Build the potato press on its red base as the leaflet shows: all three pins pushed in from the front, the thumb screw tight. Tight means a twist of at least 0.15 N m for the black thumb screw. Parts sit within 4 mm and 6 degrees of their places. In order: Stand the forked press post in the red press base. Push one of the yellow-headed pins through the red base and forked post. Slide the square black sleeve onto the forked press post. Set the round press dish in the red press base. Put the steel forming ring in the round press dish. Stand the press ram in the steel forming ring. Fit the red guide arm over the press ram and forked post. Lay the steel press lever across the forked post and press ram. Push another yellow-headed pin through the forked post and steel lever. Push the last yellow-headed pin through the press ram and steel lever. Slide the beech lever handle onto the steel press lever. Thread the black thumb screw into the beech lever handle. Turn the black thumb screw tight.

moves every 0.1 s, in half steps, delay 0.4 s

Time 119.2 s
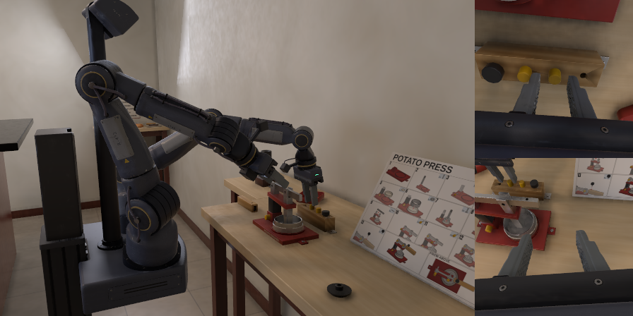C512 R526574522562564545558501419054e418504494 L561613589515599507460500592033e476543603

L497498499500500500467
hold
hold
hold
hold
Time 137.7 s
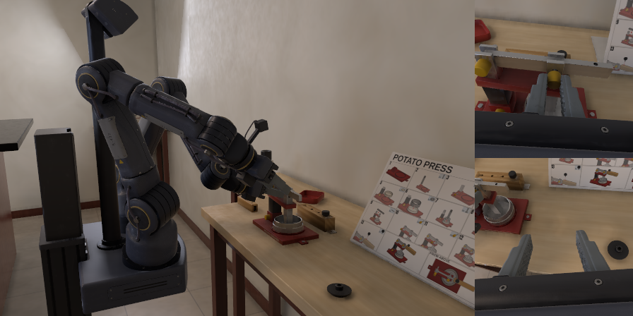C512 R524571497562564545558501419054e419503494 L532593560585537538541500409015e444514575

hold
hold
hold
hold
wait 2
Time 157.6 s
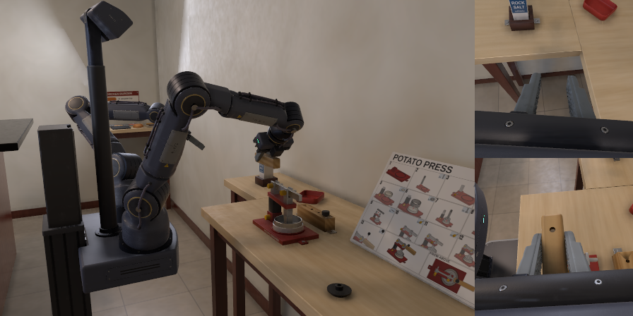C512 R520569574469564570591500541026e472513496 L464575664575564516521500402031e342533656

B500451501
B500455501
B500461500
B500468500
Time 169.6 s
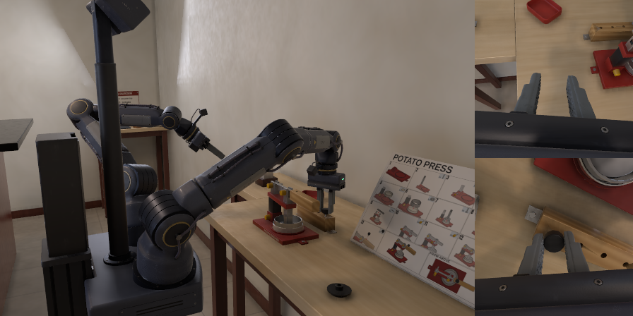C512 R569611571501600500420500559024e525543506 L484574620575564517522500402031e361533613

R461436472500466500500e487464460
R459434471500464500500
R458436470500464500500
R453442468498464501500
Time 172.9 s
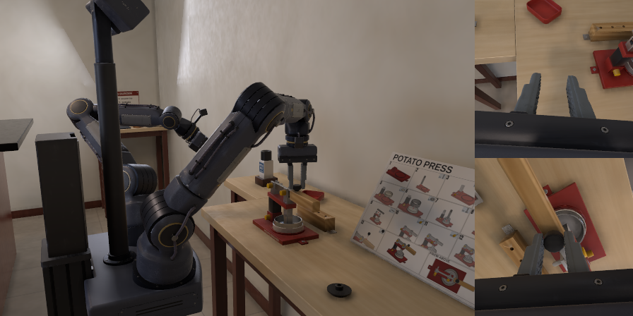C512 R542586550500600500400500507024e511519479 L484574620575564517522500402031e361533613

R500500500500604500500
R499502498502606499500
R499502498502606499500e488492508
R499500498500608500500
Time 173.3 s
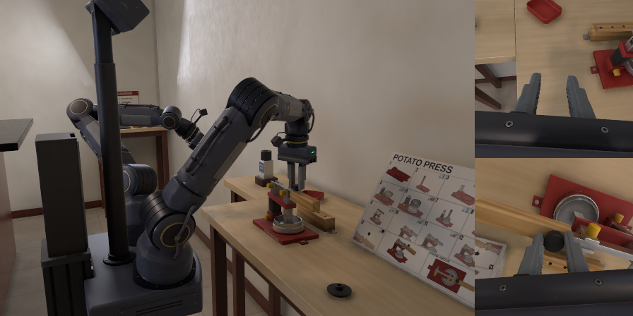C512 R542586550500600501442500582024e506516481 L483574620575564517522500402031e361533613

R499500498500606500500
R499500498500606500500
R499500498500608500500
R499500498500606500500
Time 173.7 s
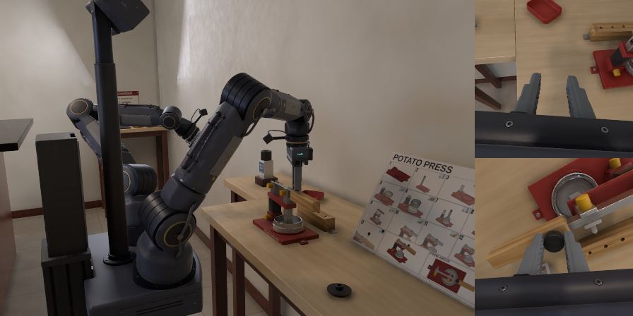C512 R542586550501600501507499600024e504514483 L483574620575564517522500402031e361533613

R499500498502604499500
R499500498502606499500
R499500498502606499500e491494509
R499500498500600500500
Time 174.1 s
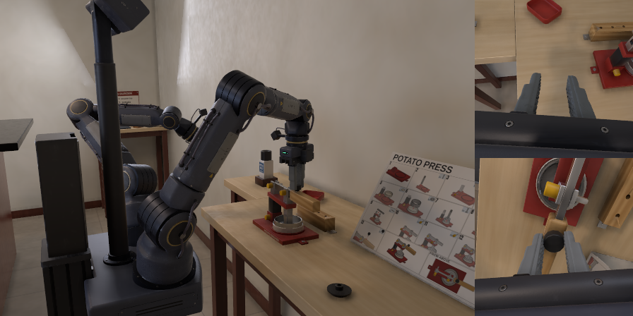C512 R542586551500600500577499564024e500512486 L483574620575564517522500402031e361533613

R499500498501562502500
R499500498500522500500
hold
hold
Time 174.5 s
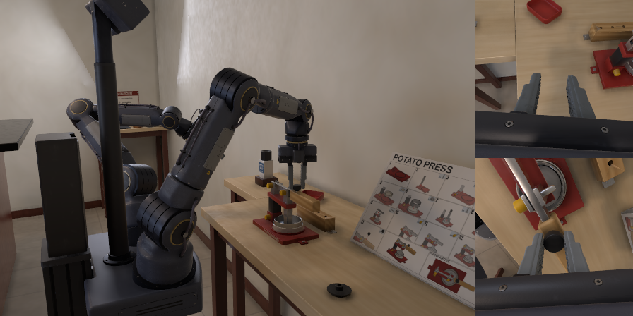C512 R542586551501600500600499492024e497511488 L483574620575564517522500402031e361533613

R499500498502500499510
R499500498502500499509
hold
hold
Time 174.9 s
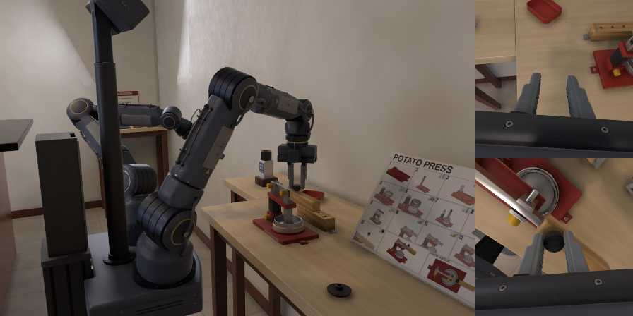C512 R543586551500600500593500464024e497510489 L483575620575564517522500402031e361533613

hold
hold
R499498498500492500500
R499498498500454500500
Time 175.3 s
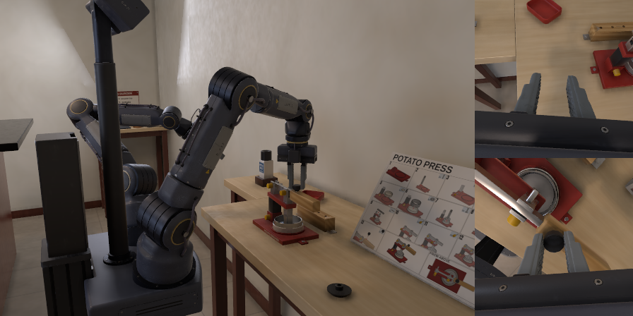C512 R543586551500600501593500464024e496510489 L483574620575564517522500402031e361533613

R498498496499412498500
R498498496499390498500
R498498496500390500500
R498498496500390500500
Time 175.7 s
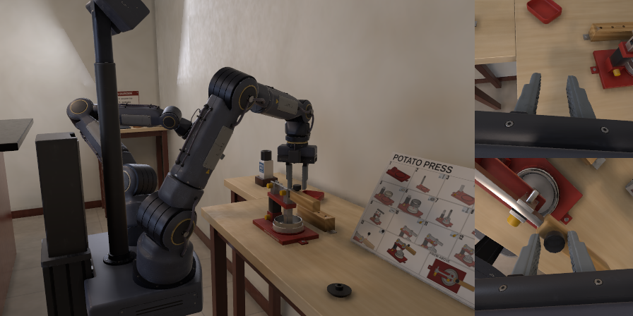C512 R543586551500600501595500470033e497511489 L483574620575564517522500402031e361533613

R499498498499390498500
R497498499499386498500e520512486
R499500498499386498500
R498500496498388501500
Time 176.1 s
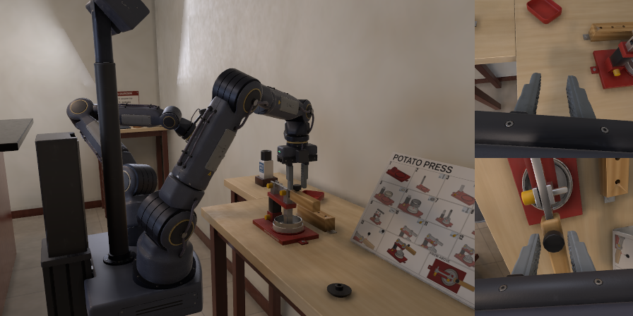C512 R543586551500600501588499547033e500512486 L484574620575564517522500402031e361533613

R498498496498390501500
R499498498499388498500
R498498496499390498500
R496500497500390500500e521516487
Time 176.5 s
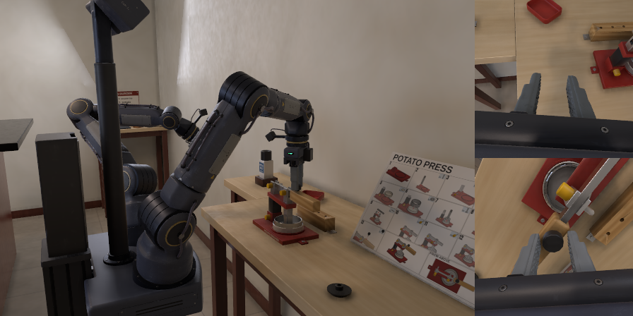C512 R543587551501600501524499597033e504514483 L484575620575564517522500402031e361533613

R499500498500390500500
R499500498499386498500
R499498498499388498500
R498498496497390499500
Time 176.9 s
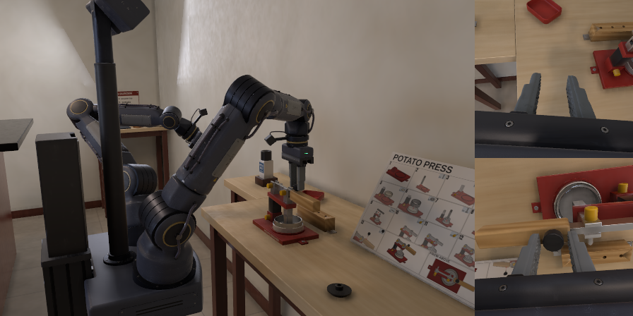C512 R543586550501600500444500583033e507517481 L483574620575564517522500402031e361533613

R499498498500388500500e524520490
R499500498500388500500
R499500498499388498500
R497498499499388498500
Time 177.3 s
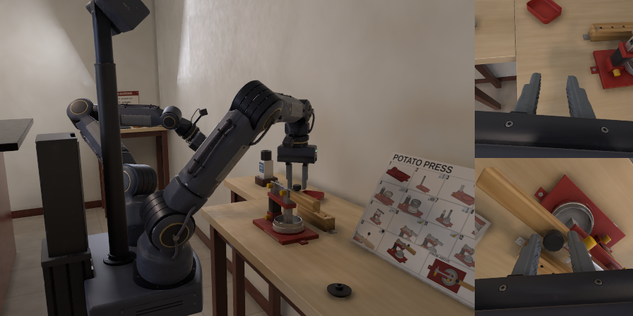C512 R543586551501600501401501514033e511520479 L483574620575564517522500402031e361533613

R496498497499390498500
R498500496500390500500e523524493
R499500498500388500500
R501500497499390498500
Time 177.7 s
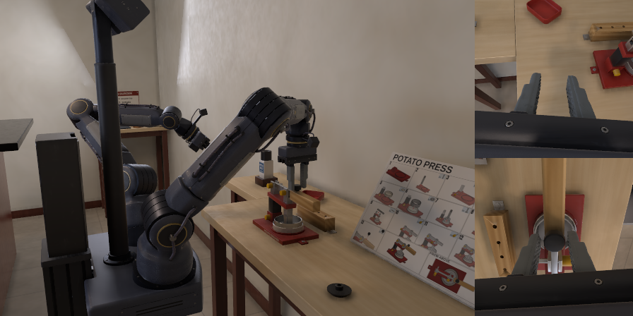C512 R543586551501600501417501444033e514523477 L484574620575564517522500402031e361533613

R499498498499388498500
R497498499499388498500e523526497
R499498498500396500500
R499500498500436500500
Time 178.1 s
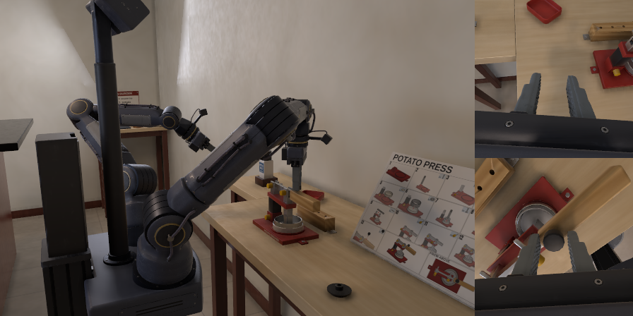C512 R543586551500600501496501400033e519528475 L484574620575564517522500402031e361533613

R499500498500478500500
hold
R497498499500500500467
hold
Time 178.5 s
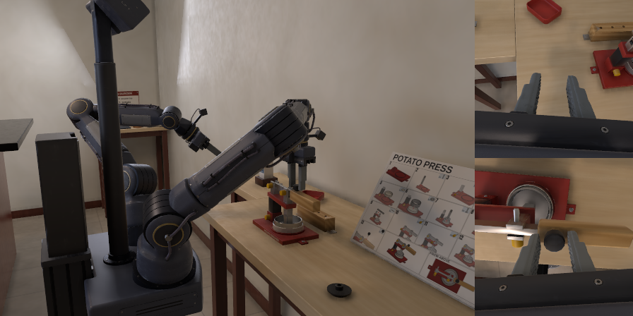C512 R543586551501600501562500422033e523532474 L484574620575564517522500402031e361533613

hold
hold
R499498498500508500500
R499500498500546500500
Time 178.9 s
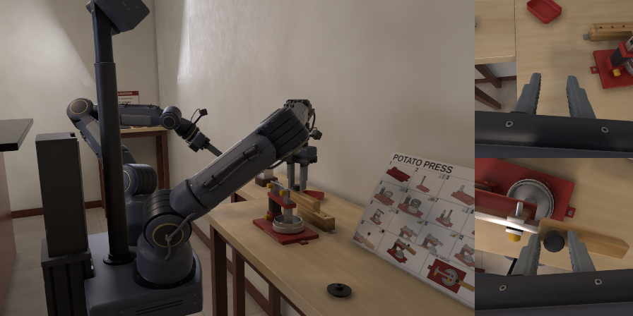C512 R543586551500600501570500429033e523533474 L483574620575564517522500402031e361533613

R499500498500588500500
R498498496502608499500e483480502
R499498498502612499500
R499500498500612500500
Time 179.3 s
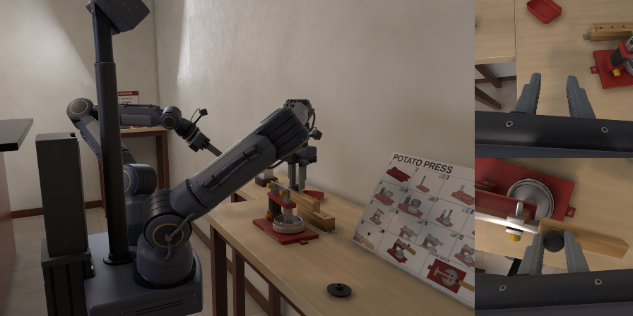C512 R543586551500600500568500427024e523533475 L484574620575564517522500402031e361533613

R499500498501612502500
R499498498502610499500
R497498499502610499500
R499500498502612499500e485484505
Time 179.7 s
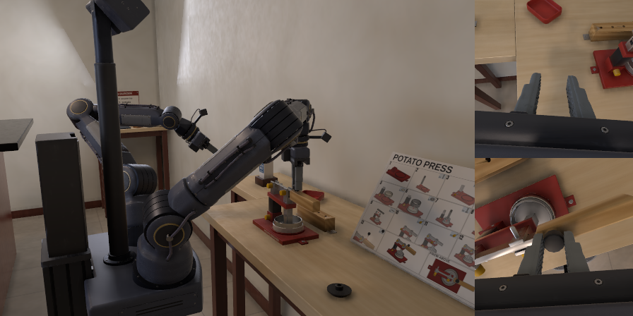C512 R543586551501600501502501400024e520528475 L484575620575564517522500402031e361533613

R499500498502612499500
R499500498500612500500
R499500498500612500500
R500500500502612499500
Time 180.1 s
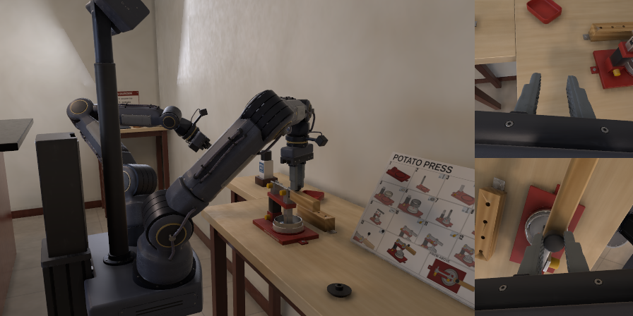C512 R543586550501600500427501431024e515523477 L484574620575564517522500402031e361533613

R499500498502612499500
R499500498502612499500e484488508
R499500498500610500500
R499500498500612500500
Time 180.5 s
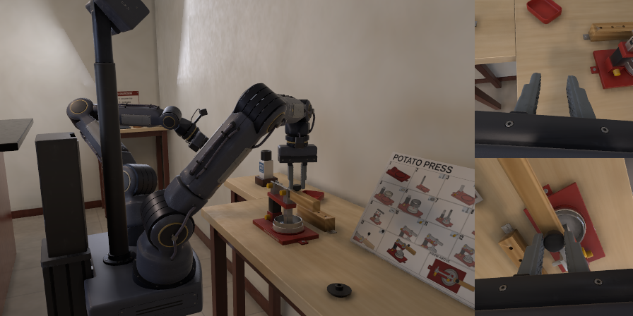C512 R542586550500600500400500507024e511520479 L483574620575564517522500402031e361533613

R499500498500614500500
R499500498500614500500
R499500498500612500500
R499500498500612500500e487492511
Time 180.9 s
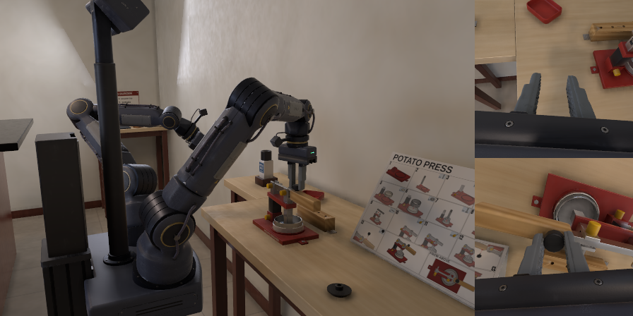C512 R542586551500600501447499585024e506516481 L483574620575564517522500402031e361533613

R499500498500610500500
R499500498500610500500
R499498498500614500500
R498498496502610499500
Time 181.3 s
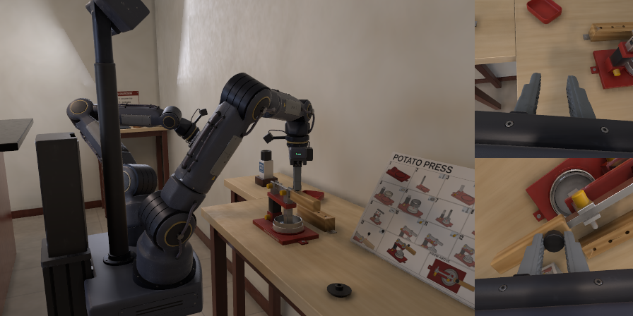C512 R543586551500600501518499598024e503514484 L484574620575564517522500402031e361533613

R498498496502610499500
R499498498502612499500
R499498498503604501500e491496509
R499500498502566499500
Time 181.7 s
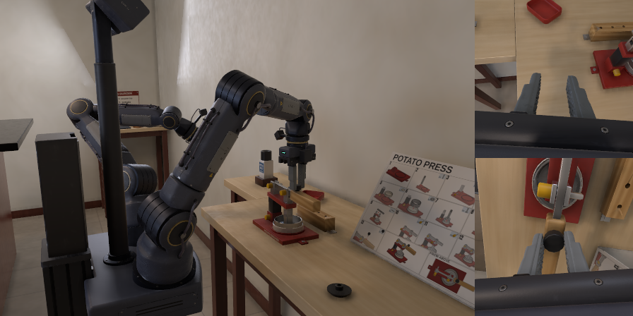C512 R543587551500600500590500544024e499512487 L484575620575564517522500402031e361533613

R498498496500524500500
R498498496500504500500
hold
R499500498500500500510
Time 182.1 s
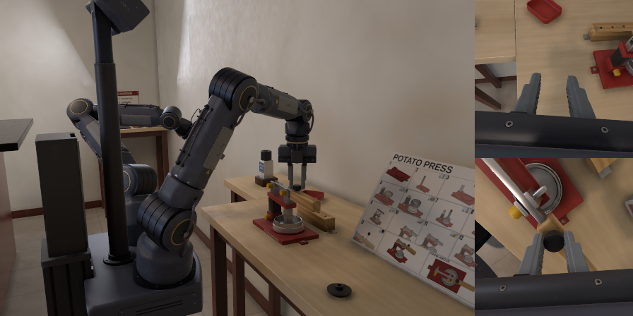C512 R543587551501600501597500475024e497510489 L483575620575564517522500402031e361533613

R499498498500500500509
hold
hold
R498500496500492500500
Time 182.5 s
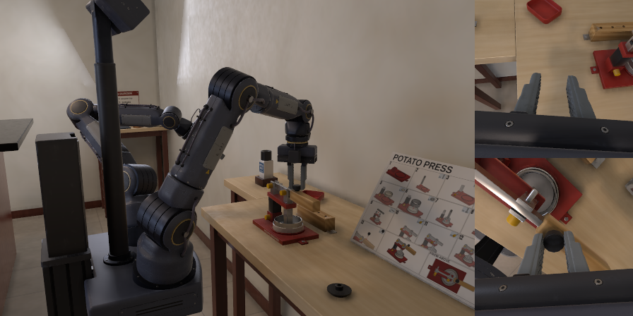C512 R543587551501600501593500464024e496510489 L484574620575564517522500402031e361533613

R498500496500454500500
R499500498499412498500
R497498499499392498500
R496498497500388500500
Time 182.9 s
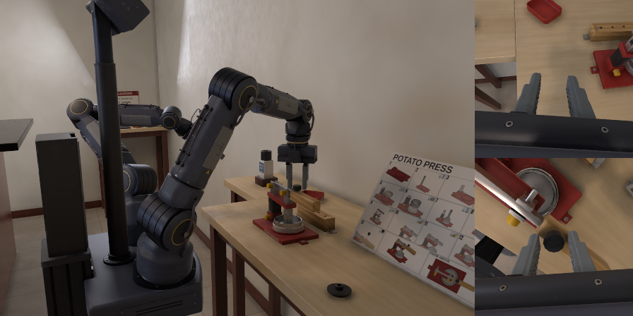C512 R543586551500600500593500464033e496510489 L484574620575564517522500402031e361533613

R498498496500386500500
R499498498500390500500
R499500498500390500500e521512485
R499500498499388498500
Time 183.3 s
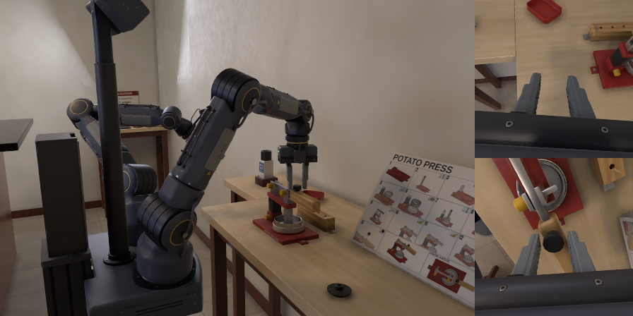C512 R543587551501600500598499517033e498511488 L484575620575564517522500402031e361533613

R498498496499388498500
R496498497500388500500
R499498498500388500500
R499500498499388498500
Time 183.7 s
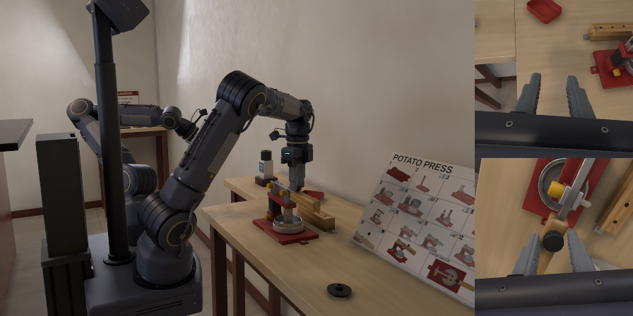C512 R543587551500600501553499585033e502513485 L483574620575564517522500402031e361533613

R499500498499388498500e521516489
R498498496497386499500
R499498498497390499500
R497498499500390500500
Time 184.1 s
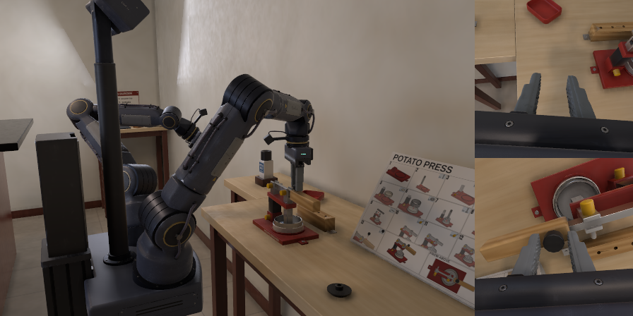C512 R543587551501600501472499596033e505515482 L483574620575564517522500402031e361533613

R498500496500390500500
R498500496499388498500e523518488
R499498498499390498500
R499498498500388500500
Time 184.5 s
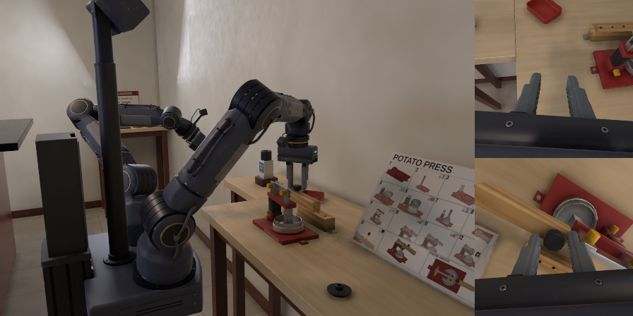C512 R543586551501600500410501543033e509518480 L484574620575564517522500402031e361533613

R499500498500388500500
R499500498499388498500
R499500498499388498500e521524494
R499498498499388498500
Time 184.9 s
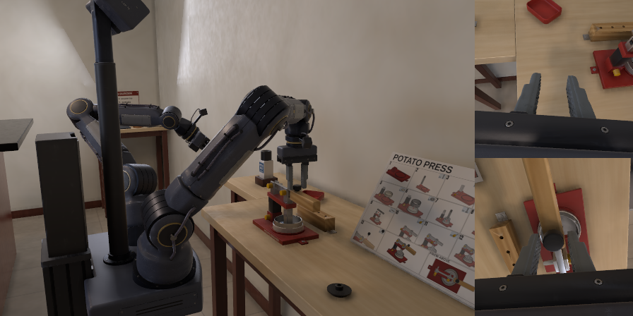C512 R543586551501600501411501454033e515523477 L484574620575564517522500402031e361533613

R499498498499390498500
R497498499500390500500
R496500497498388501500e522528495
R499500498499398498500
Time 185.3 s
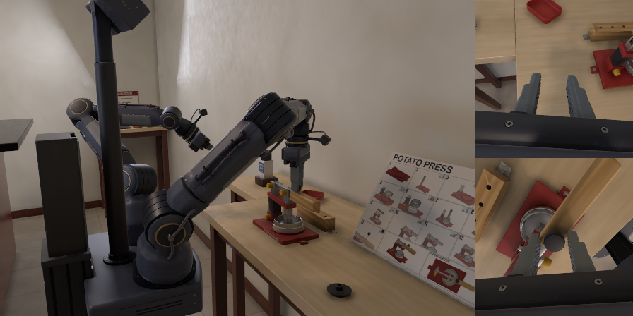C512 R543587551501600501466501406033e518526476 L483575620575564517522500402031e361533613

R499500498500436500500
R498498496500476500500
hold
R499498498500500500467
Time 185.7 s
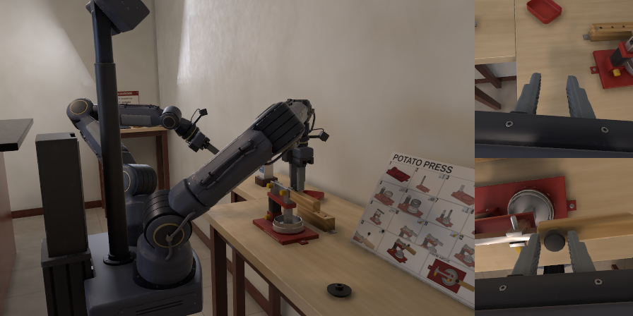C512 R543587551500600500555500416033e523532475 L484574620575564517522500402031e361533613

hold
hold
hold
hold
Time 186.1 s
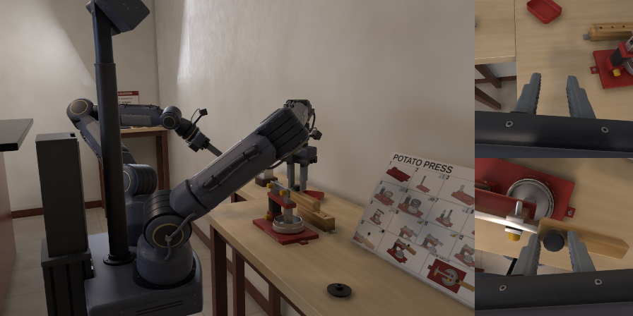C512 R543587550501600501570500429033e523533474 L483574620575564517522500402031e361533613

hold
R497500499500508500500
R497500499500548500500
R497500499502588499500
